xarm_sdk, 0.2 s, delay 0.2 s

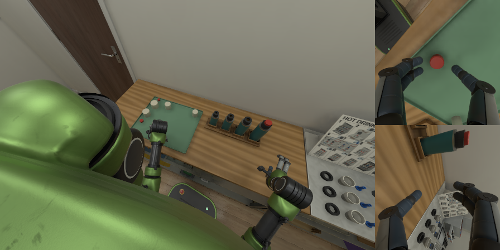R 461 -257 192, 89 -8 -46, 46 -5 89, 62, tips 0 -40 146, 12 39 147, -12 39 147. L 349 383 51, 1 0 -100, 62 79 0, 56, tips 0 37 145, 12 -36 147, -12 -36 146. Base. Head 31 58. Camera 91 35 820, 46 27 -84, 51 -86 0
right.set_servo_cartesian([461.5, -257.1, 192.1, 117.2, -0.1, 84.6])
right.set_gripper_position(418)
right.move_thumb(0.0, -40.3, 145.5)
right.move_index(11.5, 38.9, 146.7)
right.move_middle(-11.5, 38.6, 146.6)
left.set_servo_cartesian([348.6, 383.0, 51.3, 179.8, 0.3, 142.0])
left.set_gripper_position(377)
left.move_thumb(0.0, 37.0, 145.3)
left.move_index(11.5, -36.3, 146.8)
left.move_middle(-11.5, -35.8, 146.5)
base.move(0.0, 0.0, 0.0)
head.move(30.5, 57.6)

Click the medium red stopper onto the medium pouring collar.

right.set_servo_cartesian([461.4, -257.0, 192.1, 117.2, -0.1, 84.6])
right.set_gripper_position(421)
right.move_thumb(0.0, -39.9, 146.0)
right.move_index(11.5, 39.9, 146.7)
right.move_middle(-11.5, 39.0, 146.6)
left.set_servo_cartesian([349.5, 382.7, 32.6, 181.7, 0.2, 142.1])
left.set_gripper_position(273)
left.move_thumb(0.0, 28.4, 145.3)
left.move_index(11.5, -27.5, 146.9)
left.move_middle(-11.5, -27.5, 146.5)
head.move(30.4, 57.6)
